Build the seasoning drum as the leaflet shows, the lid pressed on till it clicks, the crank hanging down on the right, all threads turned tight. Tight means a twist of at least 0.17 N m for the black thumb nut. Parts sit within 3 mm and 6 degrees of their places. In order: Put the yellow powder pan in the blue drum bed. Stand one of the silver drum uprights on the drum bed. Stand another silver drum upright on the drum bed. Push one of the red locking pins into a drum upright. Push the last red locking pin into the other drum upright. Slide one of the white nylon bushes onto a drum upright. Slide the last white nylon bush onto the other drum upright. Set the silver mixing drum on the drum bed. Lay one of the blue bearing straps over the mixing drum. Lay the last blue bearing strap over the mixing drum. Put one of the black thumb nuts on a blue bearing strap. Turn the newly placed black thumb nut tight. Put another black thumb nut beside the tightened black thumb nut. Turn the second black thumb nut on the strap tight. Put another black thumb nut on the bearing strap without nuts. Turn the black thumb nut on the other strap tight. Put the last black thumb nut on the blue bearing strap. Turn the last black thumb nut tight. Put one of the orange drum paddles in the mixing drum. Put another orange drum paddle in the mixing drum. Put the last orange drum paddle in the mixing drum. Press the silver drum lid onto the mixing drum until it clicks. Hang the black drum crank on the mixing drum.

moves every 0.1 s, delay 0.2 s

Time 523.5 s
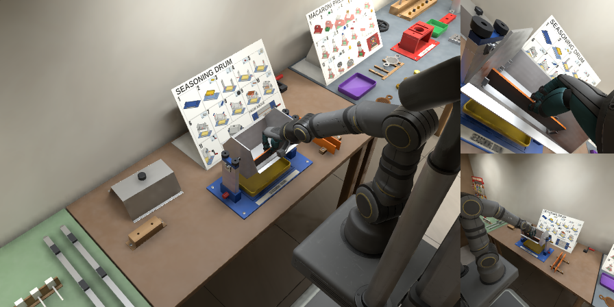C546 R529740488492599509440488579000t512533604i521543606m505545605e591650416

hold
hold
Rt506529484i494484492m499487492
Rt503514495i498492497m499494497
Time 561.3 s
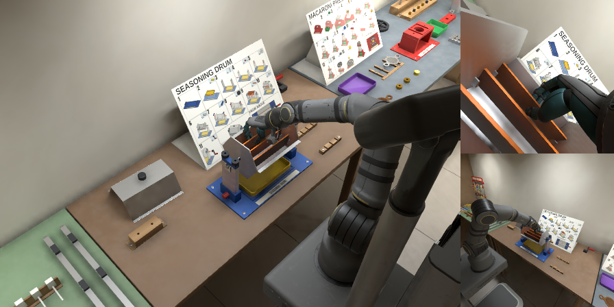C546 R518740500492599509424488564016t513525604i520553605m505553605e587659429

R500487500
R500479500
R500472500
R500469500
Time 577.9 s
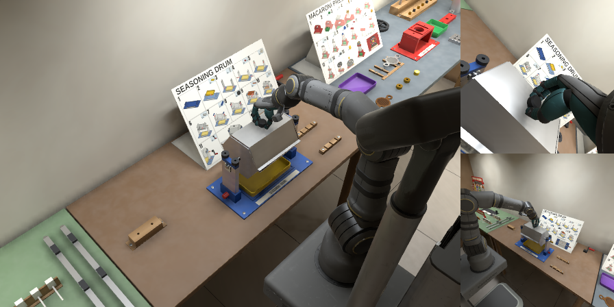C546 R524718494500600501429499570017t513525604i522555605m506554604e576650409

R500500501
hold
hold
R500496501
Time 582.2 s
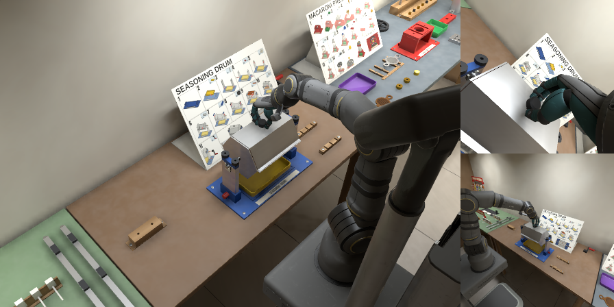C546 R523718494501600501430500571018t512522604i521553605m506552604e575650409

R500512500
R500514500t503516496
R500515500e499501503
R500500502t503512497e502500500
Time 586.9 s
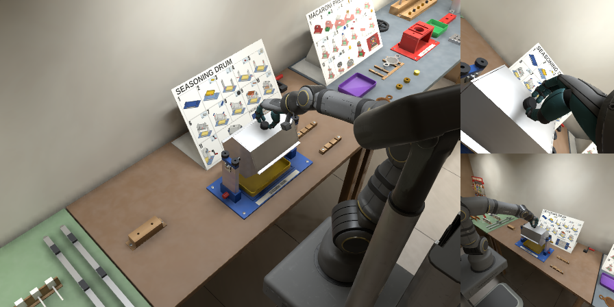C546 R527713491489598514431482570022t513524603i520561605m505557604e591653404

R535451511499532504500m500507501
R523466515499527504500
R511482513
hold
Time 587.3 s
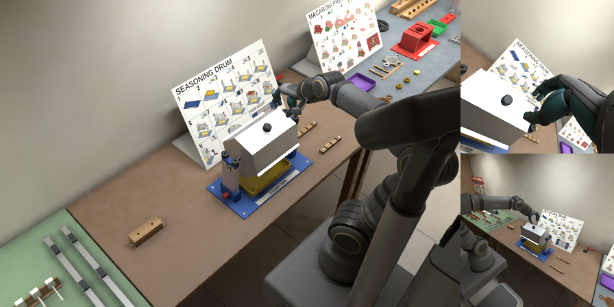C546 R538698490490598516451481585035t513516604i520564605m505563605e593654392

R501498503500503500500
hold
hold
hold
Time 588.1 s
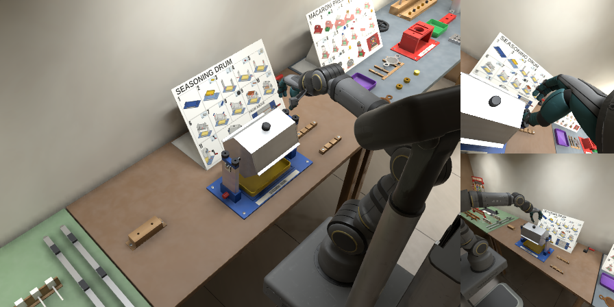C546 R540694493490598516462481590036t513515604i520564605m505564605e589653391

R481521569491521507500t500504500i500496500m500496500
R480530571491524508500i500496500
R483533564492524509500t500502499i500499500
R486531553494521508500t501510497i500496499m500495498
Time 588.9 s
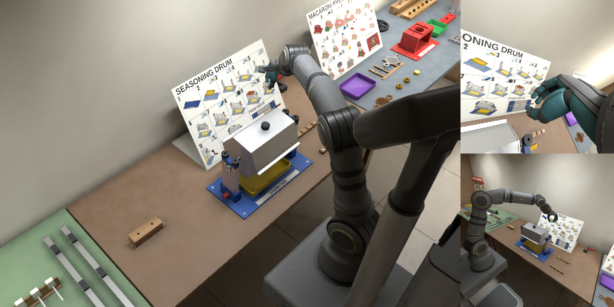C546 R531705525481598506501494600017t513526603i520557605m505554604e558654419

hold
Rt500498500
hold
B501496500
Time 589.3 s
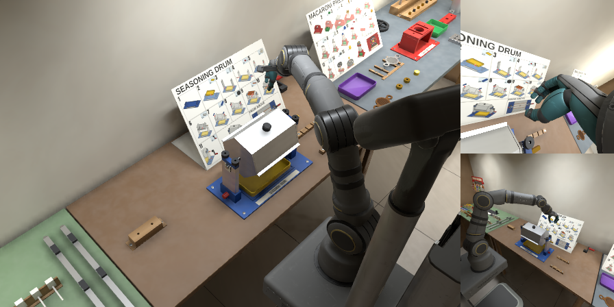C546 R531705527480598506503494600022t513522605i520557606m505557605e556655421

B504486500
B508473500
B511460500
B514450500
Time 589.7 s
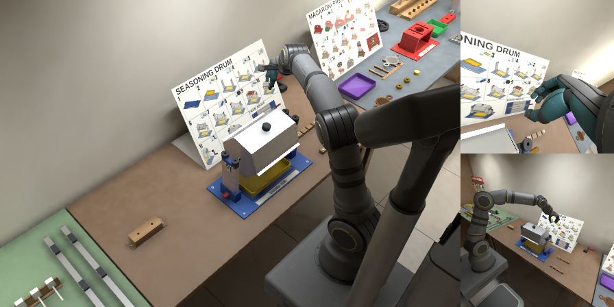C546 R532705529480598507503494600023t513522604i520557606m505557605e557655422

B516442500
B518437500
B519435500
B519436500
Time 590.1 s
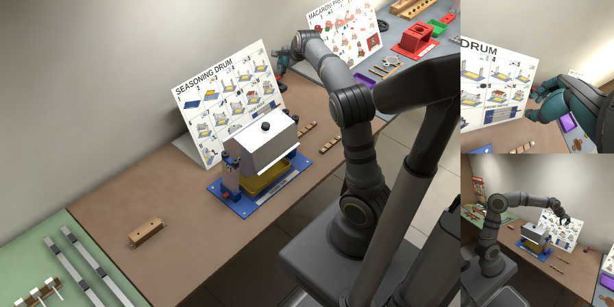C546 R543705548480598506503494600023t513522604i520557606m505557605e567655439

B517440500
B515447500
B512456500
B509467500
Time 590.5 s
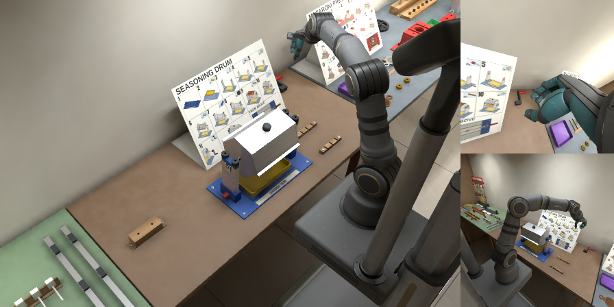C546 R557706571480598506503494600023t513522604i520557606m505557605e581655462

B506480500
hold
hold
hold
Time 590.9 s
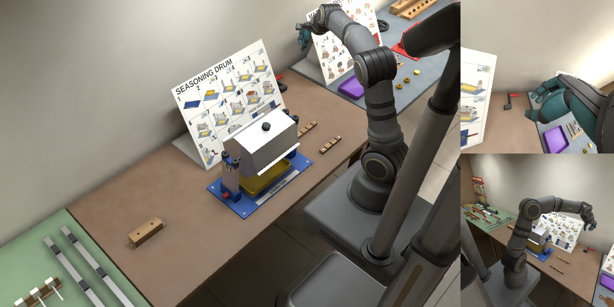C546 R564706582480598506503494600023t513522604i520557606m505557605e589655475

hold
hold
R500500501
hold
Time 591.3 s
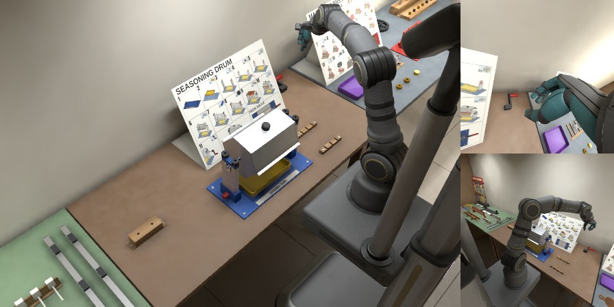C546 R563705581480598506503494600023t513522604i520557606m505557605e589655475

hold
hold
R497508509499505502500
R494518518497511505500
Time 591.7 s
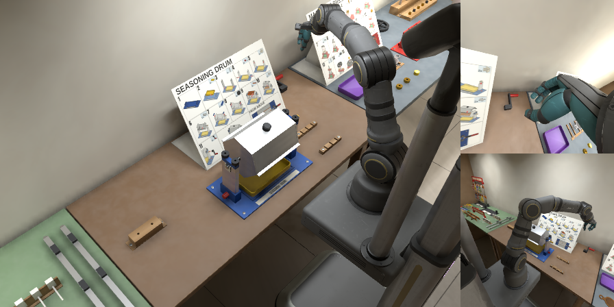C546 R563705581480598506503494600023t513522604i520557606m505557605e589655475

R489531532495518509500
R486541541494523512500
R485550547494527514500
R486557549495529515500
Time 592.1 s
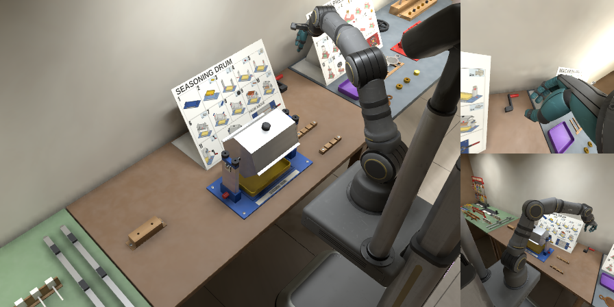C546 R561711587475597506515498599023t513522604i520557606m505557605e585658480

R487563547496530515500
R488567544497529515500
R490571538499528515500
R492572532500526514500
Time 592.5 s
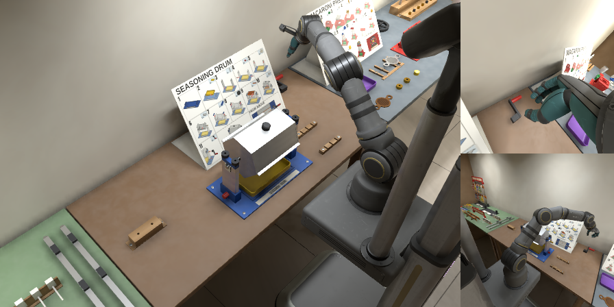C546 R556728602463593509543508590023t513522604i520557606m505557605e576671494

R494570525501523513500
R496565518501520511500
R497556511501515509500
R499545506501511507500
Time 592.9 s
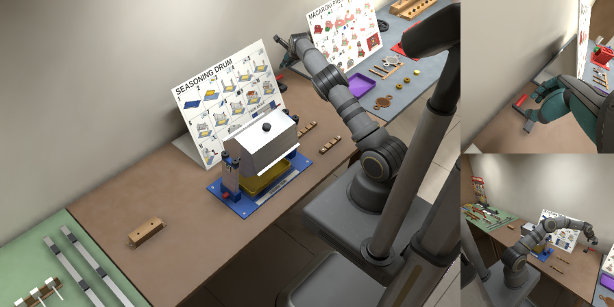C546 R553749612454587519563517575023t513522604i520557606m505557605e572689504

R499530503501507504500
R500518502
R500508501501502501500
R500503501
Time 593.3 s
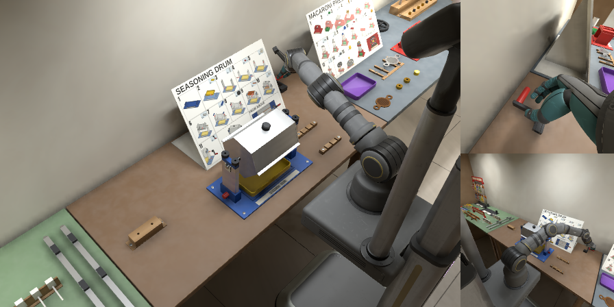C546 R553763614451583526571521567023t513522604i520557606m505557605e570699507

hold
hold
hold
R500507500
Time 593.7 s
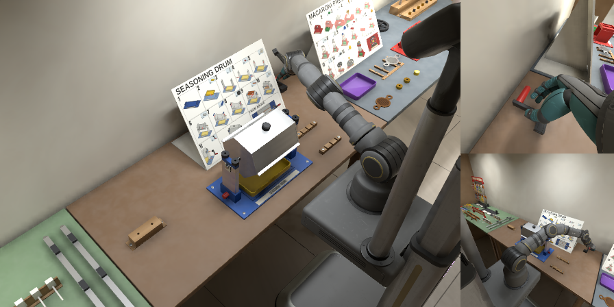C546 R553764615451583527571521567023t513522604i520557606m505557605e570700508

R500515499499500500500
R499520499
R499520500
R499514500
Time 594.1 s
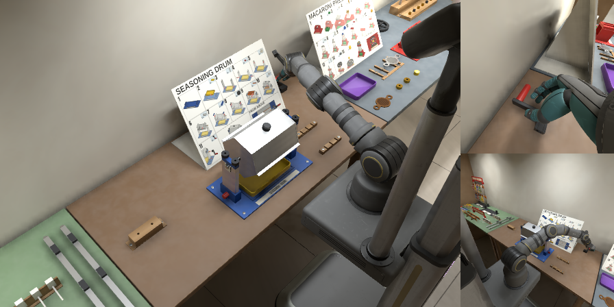C546 R553767614451583527571521567023t513522604i520557606m505557605e570701508

R500508500
hold
hold
hold
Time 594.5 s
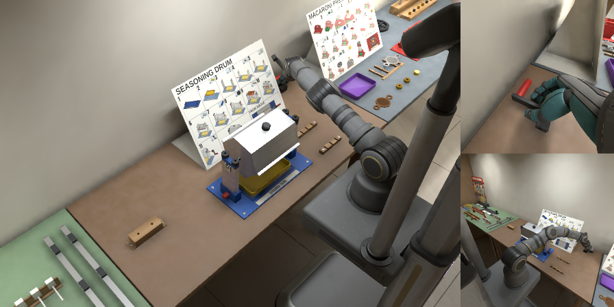C546 R552771614451583526571521567023t513522604i520557606m505557605e570704509

hold
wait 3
Rt500505500i500494499m500495500
hold
Rt500505500i500494500m500495500
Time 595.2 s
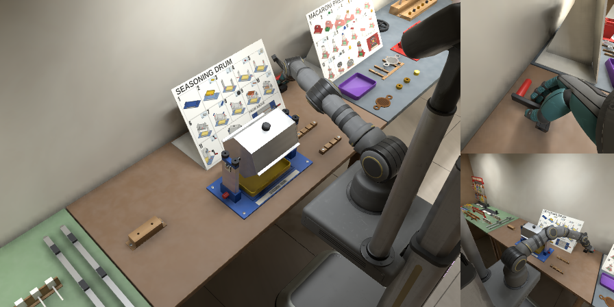C546 R552771614451583526571521567022t513522604i520557606m506557605e570704509

R501500500t500504500i500496500m500495500
Rt500504500i500496500m500495500
Rt500504500i500495500m500495500
Rt500505500i500495500m500495500
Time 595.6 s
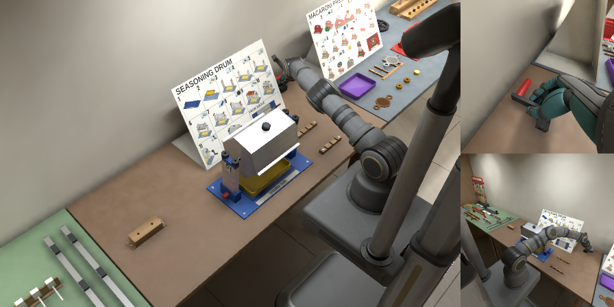C546 R553771614451583526571521567009t513528604i520549605m506550605e570704509

Rt500499500i500495500m499500500
Rt500506498i499498499m499497498
Rt501514495i499496498m499494497
Rt502522491i498493496m500491495
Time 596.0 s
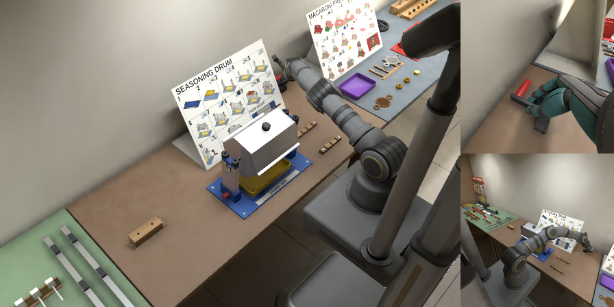C546 R553771614451583526571521567006t513528605i520545606m505548606e570704509

Rt503521491i498492496
R500493499i498491496m499490495
R501481498499500500500
R505466492497500498500
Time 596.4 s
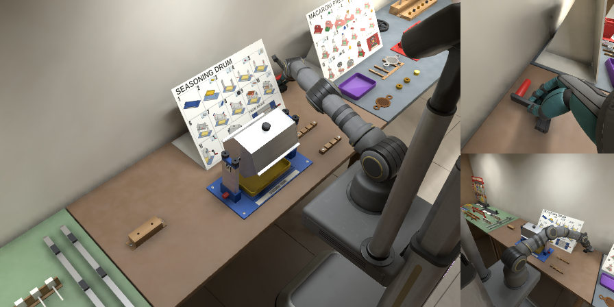C546 R553771614451583526571521567003t513531604i520546605m506547605e570704509

R512453482492500494500t502519492
R518447470488500489500
R523447459483500484500
R524451450480499481500
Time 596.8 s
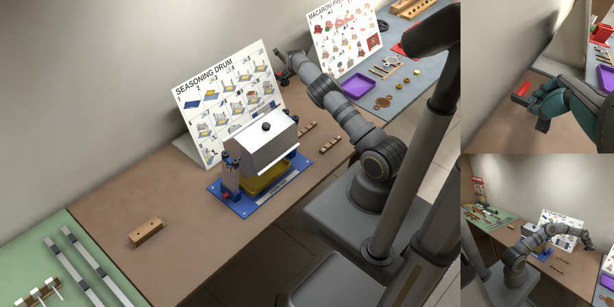C546 R554762611453585523572522566003t513531604i520546605m504547605e570698507

R524456444477499479500
R522462439475499477500
R521468435474500475500e488482475
R519473432473500474500e486487475
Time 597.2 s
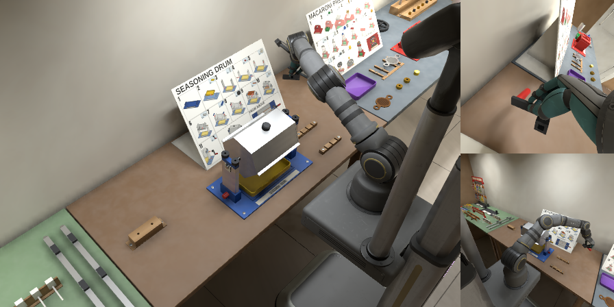C546 R562747596470595504576521562000t514533603i520544604m504546605e568686500

R517477431473500474500t500516493e485490475
R514481429473499474500e485492475
R512486428473499474500
R507492426474499475500
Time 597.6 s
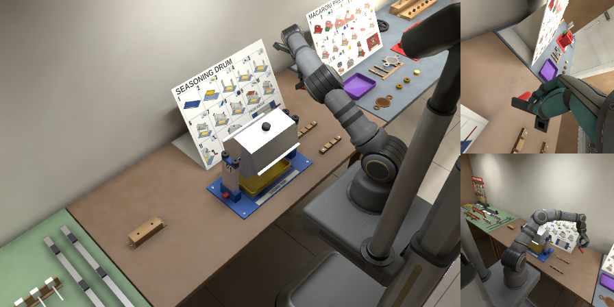C546 R568739575495597478580517557000t514533603i520544605m504546605e564680492

R503497426475500475500
R495504428477500477500
R486512434479500479500
R477518447482500482500
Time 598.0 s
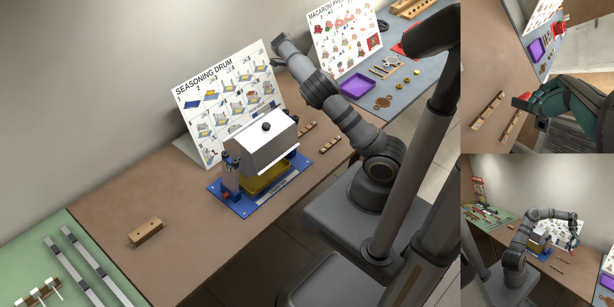C546 R571737551520586453583511554000t514533603i520544604m504547605e559678483

R471522464485500486500
R473520479489500490500
R482514490t498513495i498493497
Rt498510496i499495498m501492496
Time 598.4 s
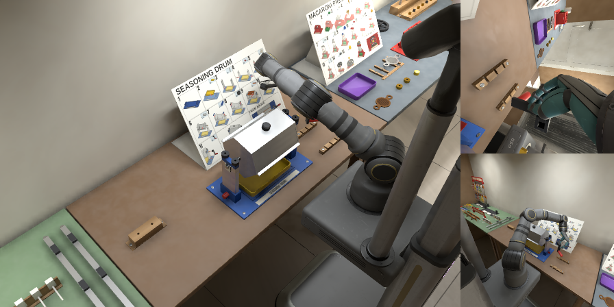C546 R565741535534571439584505553000t514533603i520544605m504547605e553681477

hold
Rm500493496
hold
hold
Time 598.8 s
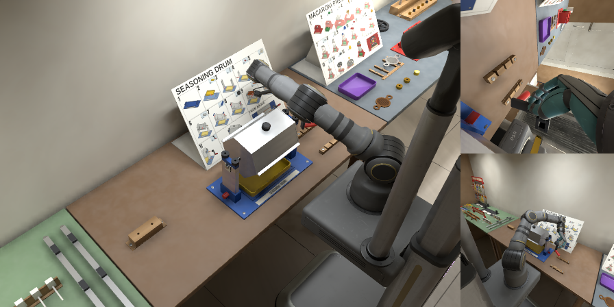C546 R561744533537568436585504553000t513532604i520543604m506547605e551686478

hold
hold
R501499501
hold
hold
Rt500510496
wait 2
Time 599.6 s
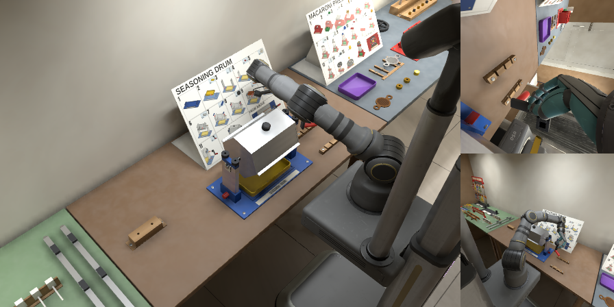C546 R562744534536568436585504553000t513532604i520543604m505547605e551686478

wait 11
R508499508
R516497516501499500500
R519489521505498501500
R518480522510497503500
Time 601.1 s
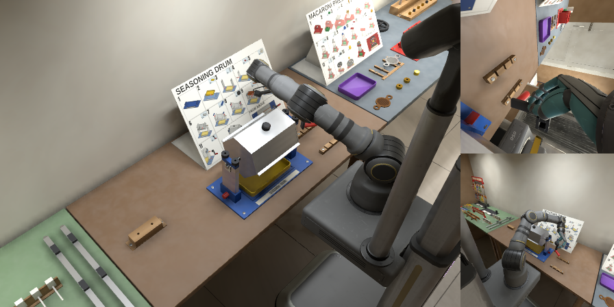C546 R562744534537568436585504553000t513532603i520543604m505547605e551686479

R515475523515495504500
R513476525518494505500
R513481527520494506500
R513485527520494506500
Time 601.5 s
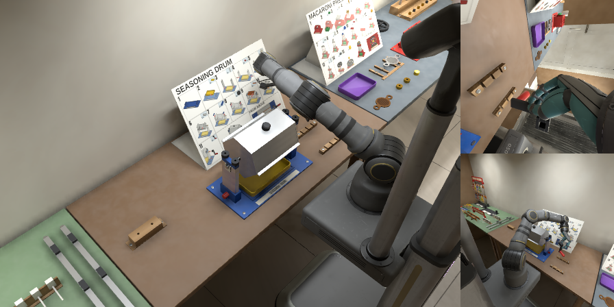C546 R567739540537573442583502555000t513532603i520543604m505547605e553683479

R513490527520494507500
R513493526520494507500
R512496525520494507500e502490487
R512498524520494507500
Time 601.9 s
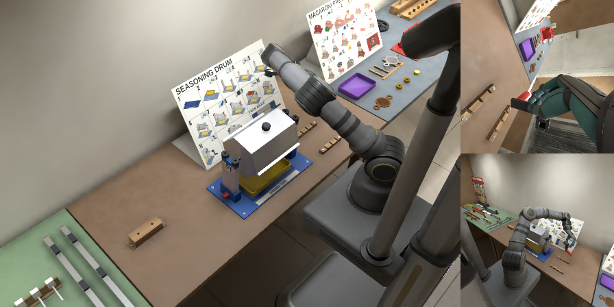C546 R571735549535585461580495560000t513532603i520543604m505547605e555678476

R511500523519494507500
R510501521518494507500
R508501515513496506500
R504501509
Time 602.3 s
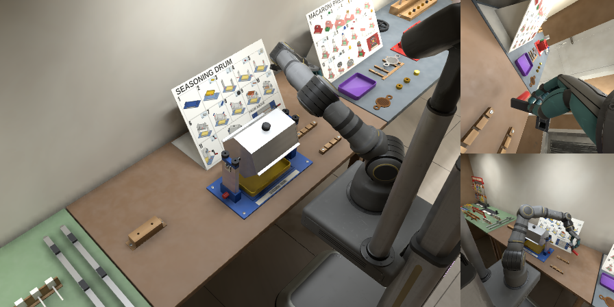C546 R574734557530594482577488563000t513532603i520543604m505547605e556675472

hold
hold
hold
hold
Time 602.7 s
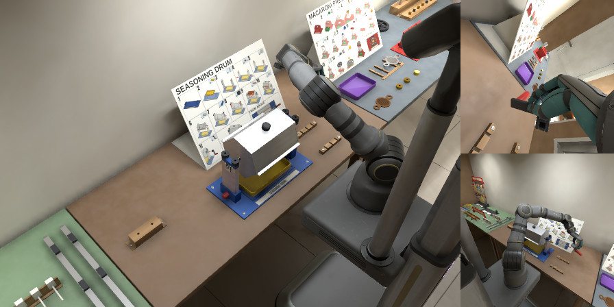C546 R576735562525597494575485564000t513532603i520543604m505547605e557673470

B496500500
B483501500
B468503500
B459504500
B461504500
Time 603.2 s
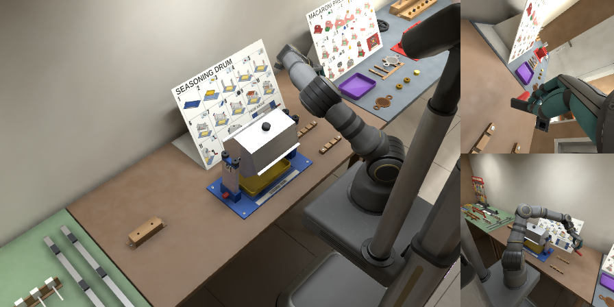C546 R577735561525597494575484564000t513532603i520543604m505547605e558673468

B472503500
hold
hold
hold
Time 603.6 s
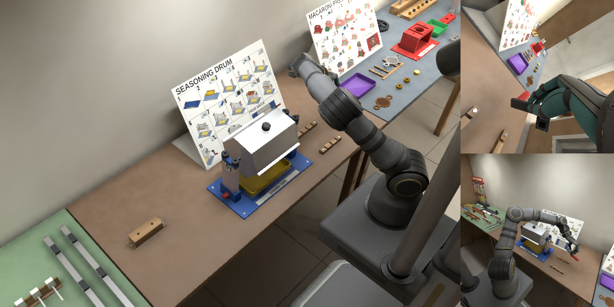C546 R587734547525597494575484564000t513532603i520543604m505547605e567673457

hold
hold
hold
hold
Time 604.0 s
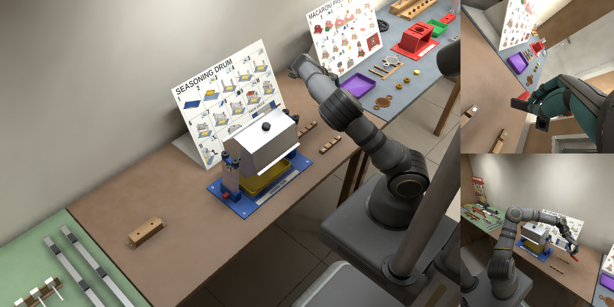C546 R587735548525597494575484564000t513532603i520543604m505547605e568673456

R503502506505498503500
R506505512510497505500
R510507517515495508500
R511509520518495509500
R512510522519494510500
